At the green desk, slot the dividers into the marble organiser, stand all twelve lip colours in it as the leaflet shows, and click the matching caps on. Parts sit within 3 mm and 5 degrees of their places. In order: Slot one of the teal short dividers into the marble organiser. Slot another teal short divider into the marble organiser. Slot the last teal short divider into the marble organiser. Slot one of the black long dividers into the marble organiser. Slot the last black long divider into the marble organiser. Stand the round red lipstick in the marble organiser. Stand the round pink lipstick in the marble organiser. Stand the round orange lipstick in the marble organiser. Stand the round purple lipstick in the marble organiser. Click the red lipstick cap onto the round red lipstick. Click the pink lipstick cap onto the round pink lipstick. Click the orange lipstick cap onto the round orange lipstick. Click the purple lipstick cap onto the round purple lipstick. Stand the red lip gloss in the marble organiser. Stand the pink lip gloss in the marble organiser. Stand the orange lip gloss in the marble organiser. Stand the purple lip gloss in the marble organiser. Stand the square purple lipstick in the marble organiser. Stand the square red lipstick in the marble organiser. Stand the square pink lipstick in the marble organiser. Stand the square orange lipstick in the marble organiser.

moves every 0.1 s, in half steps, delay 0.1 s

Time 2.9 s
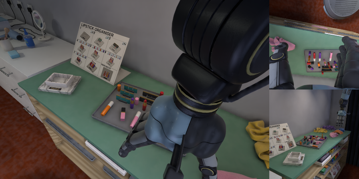C540 R522573283499600500411500546152t500408676i530590678m500590678r470590678e483395268

hold
R498500508t500503500i500497500m500497500r500497500
R492500523t500507500i500493500m500493500r500493500
R487500544t500510500i500490500m500490500r500490500
R483500562t500510499i500490499m500490499r500490499
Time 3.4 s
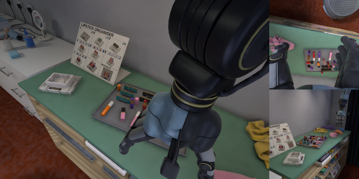C540 R521573287499600500411500546149t500413677i530584679m500584679r470584679e483395270

R480500573t500509499i500490499m500490499r500490499
R478500581t500507500i500490500m500490500r500490500
R478498581t500507500i500490500m500490500r500490500
R479500575t500507500i500489500m500489500r500489500
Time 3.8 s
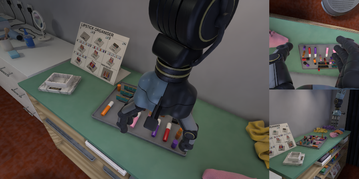C540 R517573303499600500411500546125t500423676i530571678m500571678r470571678e481395282

R483500560t500507500i500489500m500489500r500489500
R488500542t500508499i500489500m500489500r500489500
R494500525t500508499i500489500m500489500r500489500
Rt500509499i500488500m500488500r500488500
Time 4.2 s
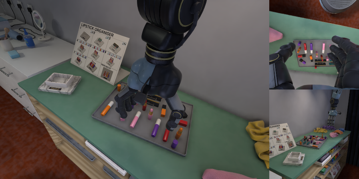C540 R514573315500600499411500546103t500432676i530558678m500558678r470558678e478396292

Rt500509500i500488500m500488500r500488500
Rt500510500i500488500m500488500r500488500
Rt500511500i500489500m500489500r500489500
Rt500510500i500489500m500489500r500489500
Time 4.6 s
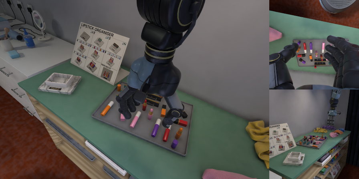C540 R514573315499600500411500546079t500442676i530544678m500544678r470544678e478396292

Rt500510500i500489500m500489500r500489500
Rt500511500i500488500m500488500r500488500
R500498500t500512500i500488500m500488500r500488500
Rt500512500i500488500m500488500r500488500
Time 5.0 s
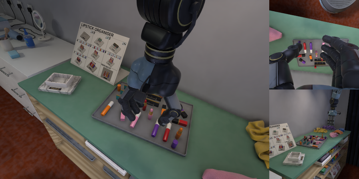C540 R514573315499600500411500546053t500454676i530530678m500530678r470530678e478396292

Rt500512500i500488500m500488500r500488500e494500501
Rt500512500i500495500m500495500r500495500
Rt500512500i500495500m500495500r500495500e491504494
R500498500t500512500e488504491
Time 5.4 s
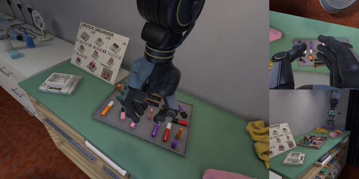C540 R514572315499600500411500545028t500468676i530519678m500519678r470519678e477396292

Rt500512500i500498500m500498500r500498500e484506490
Rt500506498i500496499m500496499r500496499e484506490
R498498500t500501500i500499500m500499500r500499500e482508489
Rt500502500i500501500m500501500r500501500e481508487
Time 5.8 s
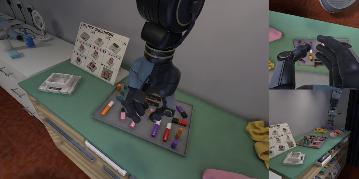C540 R514572315500600500411500545014t500479675i530516678m500516678r470516678e474397290

Rt500505499i500498499m500498499r500498499e479512487
Rt500514494i500493497m500493497r500493497e477514486
Rt500501500i500501500m500501500r500501500e477516486
Rt500498502e477516486
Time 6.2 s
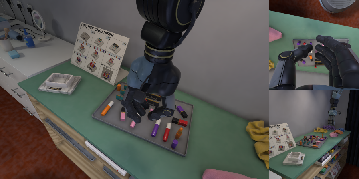C540 R514572315500600500411500546003t500486673i530512676m500512676r470512676e470400288

Re477516486
Re477516486
Re477518486
Re475518486
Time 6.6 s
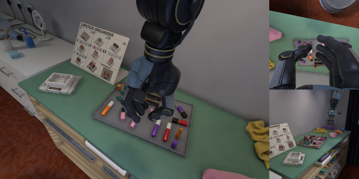C540 R514572315500600500411500545012t500482676i530516678m500516678r470516678e464403285

Re475520486
Re474520488
Re476520488
Re476520488
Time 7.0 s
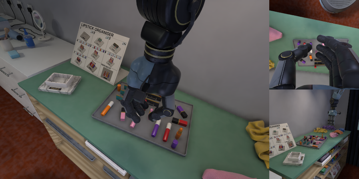C540 R514572315500600500411500545012t500481676i530516678m500516678r470516678e459407282

Re476522488
Re474522489
R500502500e476522490
Re482520491
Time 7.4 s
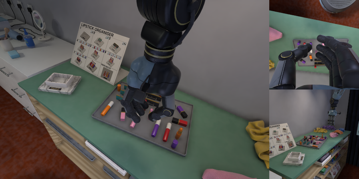C540 R514572315500600500411500545012t500481676i530516678m500516678r470516678e453412279

Re485516494
hold
Re493508496
R500502500
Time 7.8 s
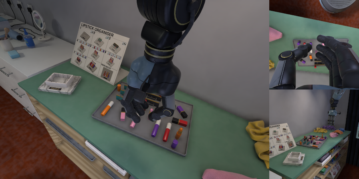C540 R514572315500600500411500546012t500481676i530516678m500516678r470516678e449415278

hold
hold
hold
hold
R495492511500504500500
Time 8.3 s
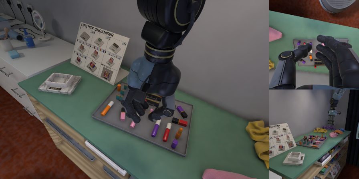C540 R514572315499600500411500546012t500481676i530516678m500516678r470516678e449416277

R491488527500512500500
R485506552502522500500
R482528574502530499500
R479544585502540499500
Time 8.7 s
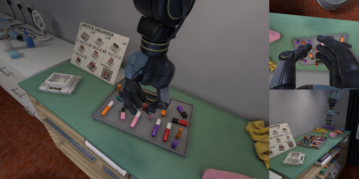C540 R512573324499600501417499556012t500481676i530516678m500516678r470516678e448416280

R476550589504546499500
R475554585504550499500
R478554581504552499500
R479552579504552501500
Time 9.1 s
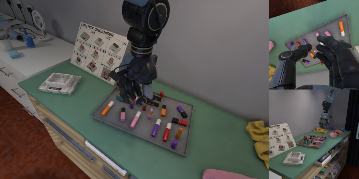C540 R507584342501600502442498582012t500481676i530516678m500516678r470516678e451421296

R479552577504552501500
R479554575506552499500
R479554575506552499500
R479554575506552501500
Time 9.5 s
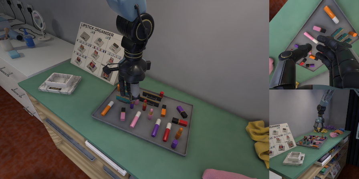C540 R502596359502600505479495598012t500481676i530517678m500516678r470516678e452430312

R479558577506552501500
R478562581506550501500
R478562581506548501500
R478562573504542501500
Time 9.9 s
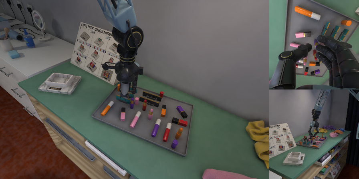C540 R498609377502600507518492598012t500481676i530517678m500516678r470516678e450440329

R482558564504532501500
R489546545504522501500
R494534523504514501500e494530525
R496518507e495516511
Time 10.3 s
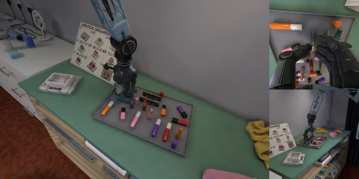C540 R495620389503600508540491591012t500481676i530517678m500517678r470517678e448452342

R500504502500500498500e500502500
Re503498497
hold
hold
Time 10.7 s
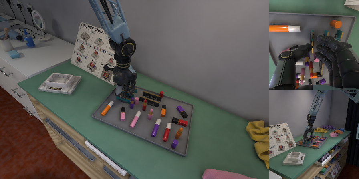C540 R495622390504600509541490591012t500481676i530517678m500517678r470516678e447454344

R496514499
R495528497
R496532499
R498526500
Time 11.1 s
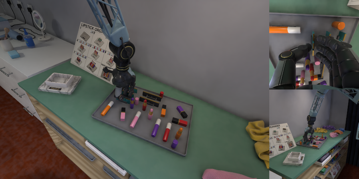C540 R494626389504600509541490591012t500481676i530517678m500516678r470516678e448456345

R500516500
R500506498
hold
hold
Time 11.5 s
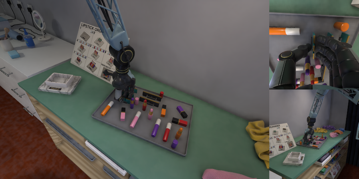C540 R494629389504600509541490591012t500481676i530517678m500517678r470516678e450458346

Rt500502500i500499500m500499500r500499500
Rt500505500i500496500m500496500r500496500
hold
Rt500505500i500496500m500496500r500496500
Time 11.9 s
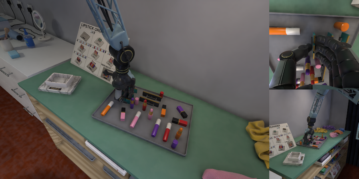C540 R494629389504600509541490591008t500484676i530515678m500515678r470515678e450458346

Rt500505500i500496500m500496500r500496500
Rt500505500i500496500m500496500r500496500
Rt500499500i500496500m500499500r500501500
Rt500503499i500499500r500499500
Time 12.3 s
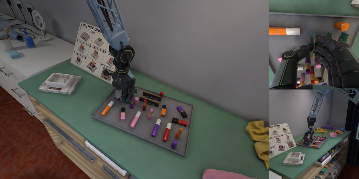C540 R494629389504600509541490591001t500487677i530511678m500511678r470512678e450458346

Rt500507497i500498499m500498499r500497499
Rt500511495i500497498m500496498r500495498
R500498500i500496498m500495498
R500482500t500510496i500495498r500495498
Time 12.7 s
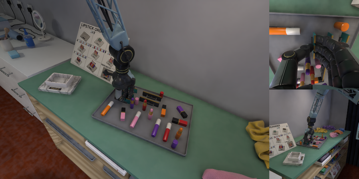C540 R494629389504600509541490591000t500488676i530511678m500511678r470511678e450458346

R495464503500498500500
R471452509498486500500
R444450517498474500500
R417460527496464499500
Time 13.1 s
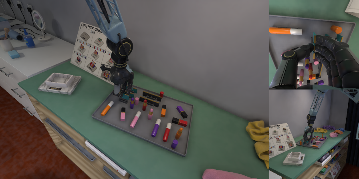C540 R490621391503600509534491594000t500488676i530511678m500511678r470511678e446453344

R404472532496458499500
R399482533496452501500
R404486532498448501500e456482510
R408488529498448501500e460486511
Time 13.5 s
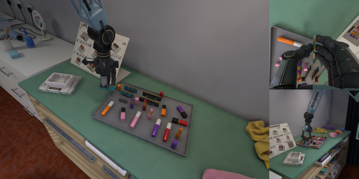C540 R469615397501600507501493600000t500488676i530511678m500511678r470511678e436446345

R406490531498448501500e467490508
R408492529498446501500e474492506
R413492528498446501500
R413492528500446502500
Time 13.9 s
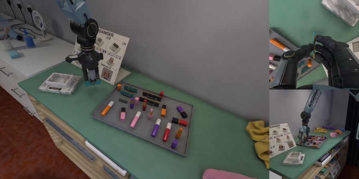C540 R449613404498600505461494592000t500488676i530511678m500511678r470511678e428443347

R413494528500446502500
R413494528500446502500
R410494530501446502500
R410496531501448502500
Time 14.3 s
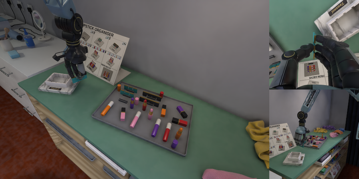C540 R430611410495600503427494568000t500488676i530511678m500511678r470511678e423443349

R408496531501448502500
R402498532501450504500
R400500531503452505500
R404504530503458503500
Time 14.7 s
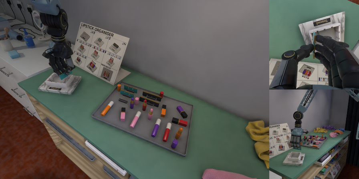C540 R409611417492600502407491535000t500488676i530511678m500511678r470511678e418444352

R415506527501466502500
R439512520501478502500
R464514512501488502500
R484510504
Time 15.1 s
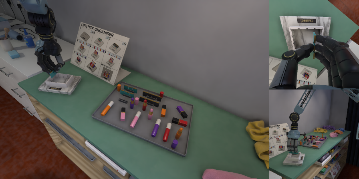C540 R393613422490599501401490513000t500488676i530511678m500511678r470511678e413448356

R496502501502498500500
hold
hold
R500500498
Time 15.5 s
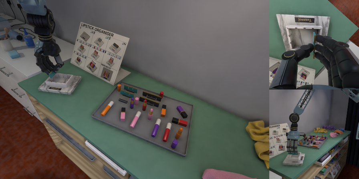C540 R391614423490599502401490512000t500488676i530511678m500511678r470511678e413449357

R501502496500500502500
R502506492
R502508490499500504500
R502508492e506504501
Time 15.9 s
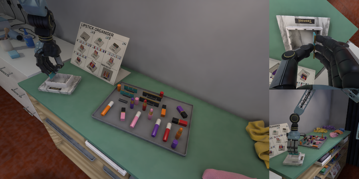C540 R392614421489599501401488512000t500488676i530511678m500511678r470511678e414450357

R501508496
R499510498
R500512498
R502512499
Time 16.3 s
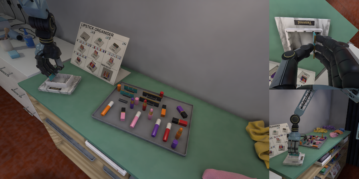C540 R391617420487599501401487512000t500488676i530511678m500511678r470511678e414451358

R502510500
R500510500
R500510500
R500510500
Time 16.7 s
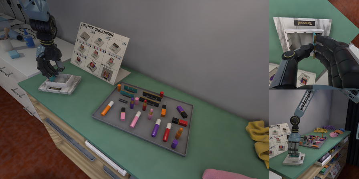C540 R392619420487599501402487512000t500488676i530511678m500511678r470511678e414452359

R500512500
R500512498
R500512498
R500510500
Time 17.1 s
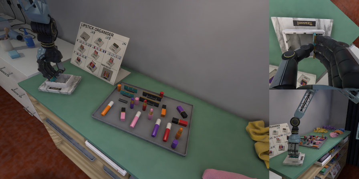C540 R392622420487599501402487512000t500488676i530511678m500511678r470511678e414454360

R500510500
R500510500
R500508500
hold
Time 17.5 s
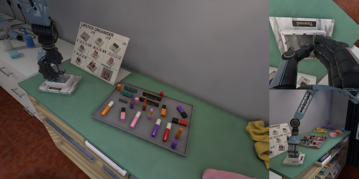C540 R392624421487599501401487512000t500488676i530511678m500511678r470511678e415456361

hold
Rt500508497
Rt500504498i500498499m500498499r500498499
Rt500499500i500501500m500501500r500501500
hold
Ri500501500m500501500r500501500
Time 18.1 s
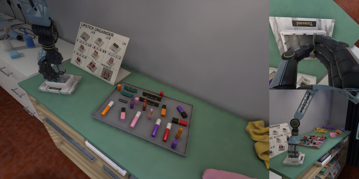C540 R392624421487599501401487512001t500487676i530511678m500512678r470512678e414456362

Rt500499500i500501500m500501500r500501500
Rt500498500i500502500m500502500r500502500
Rt500494500i500506500m500505500r500505500
Ri500506500m500504500
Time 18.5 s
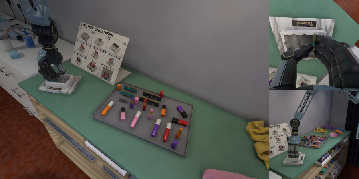C540 R392624421487599501401487512004t500486676i530513678m500513678r470513678e414456362

Rt500496500m500502500r500503500
Ri500502500r500501500
R502488499r500499500
R504470499500502500500r500499500
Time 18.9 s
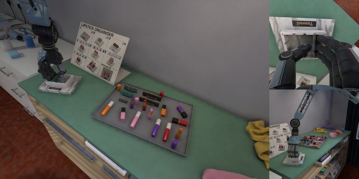C540 R392624421487599501401487512012t500481676i530517678m500517678r470517678e415456362

R530462497500512500500i500500501
R565464495498524500500i500499500
R595474492496536499500i500499500
R607484493497542497500
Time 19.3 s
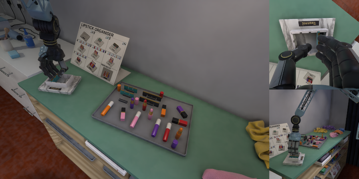C540 R399617420488599502403488521013t500481676i530518678m500517678r470516678e417451357

R607492493497546497500
R605496493497550497500
R603498492497552497500
R599500491499554496500
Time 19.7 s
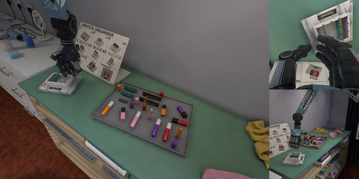C540 R422615418491600503416490553013t500481676i530517678m500517678r470516678e425449353

R596502493499554496500
R596500493499554498500e508506500
R596502493499554498500e510508500
R595504492499554496500e514510501
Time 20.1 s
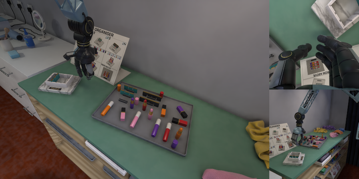C540 R443615417494600505444493583013t500481676i530517678m500517678r470516678e428450352

R595504492501554496500e516512502
R595504492502552499500e517514504
R598504493502552499500e520518503
R601506492502552499500e524522504
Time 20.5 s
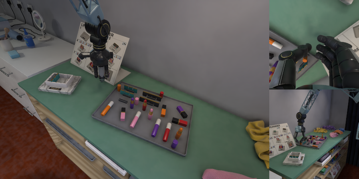C540 R464616415498600506482493598013t500481676i530517678m500517678r470516678e432453352

R603508490502550499500e528526505
R607510491502548499500e532528504
R603512492502544499500e536532503
R595516492502536499500
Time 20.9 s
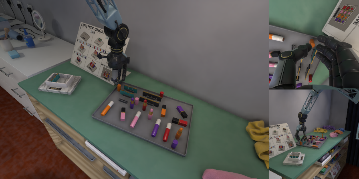C540 R487618413501600508521492597013t500481676i530517678m500517678r470516678e439458353

R571518495502526499500
R546520497502516499500
R521514499500508498500
R506504499500502498500
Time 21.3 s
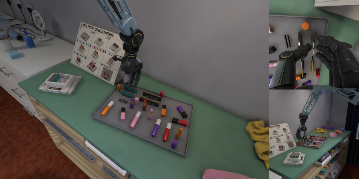C540 R503622412503600508541491591013t500481676i530517678m500517678r470516678e446465354

hold
hold
R498514500500498500500
R498526501500496500500
